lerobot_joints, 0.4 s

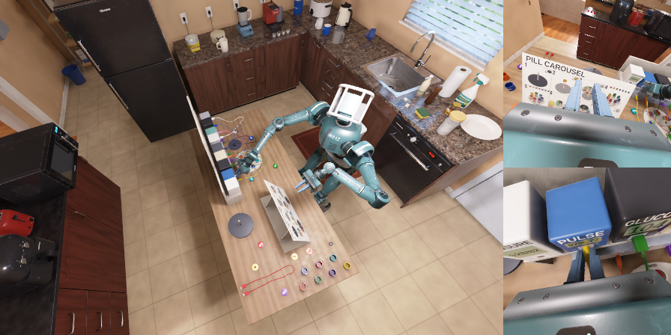R joints 91 11 -110 40 77 -47 47, 762 -158 134, 65 -6 -76, -8 -100 1, 11. L joints 107 66 -87 130 47 -72 71, 514 240 355, 91 -1 -41, 0 -100 1, 21. Torso joints 388. Base. Camera 929 667 1508, -18 -51 -84, -89 44 -8
{"right_j1.pos": 91.4, "right_j2.pos": 10.5, "right_j3.pos": -109.8, "right_j4.pos": 40.4, "right_j5.pos": 76.6, "right_j6.pos": -46.7, "right_j7.pos": 46.9, "right_grip.pos": 10, "left_j1.pos": 106.5, "left_j2.pos": 65.7, "left_j3.pos": -86.7, "left_j4.pos": 130.1, "left_j5.pos": 46.9, "left_j6.pos": -72.3, "left_j7.pos": 71.0, "left_grip.pos": 19, "t1.pos": 388.4, "forward.pos": 0.0, "left.pos": 0.0, "turn_left.pos": 0.0}

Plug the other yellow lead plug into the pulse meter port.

{"right_j1.pos": 92.0, "right_j2.pos": 11.5, "right_j3.pos": -110.5, "right_j4.pos": 42.9, "right_j5.pos": 74.7, "right_j6.pos": -46.1, "right_j7.pos": 49.5, "right_grip.pos": 19, "left_j1.pos": 106.5, "left_j2.pos": 65.8, "left_j3.pos": -86.7, "left_j4.pos": 130.2, "left_j5.pos": 46.9, "left_j6.pos": -72.3, "left_j7.pos": 71.0, "left_grip.pos": 19, "t1.pos": 388.4, "forward.pos": 0.6, "left.pos": 0.0, "turn_left.pos": 0.0}
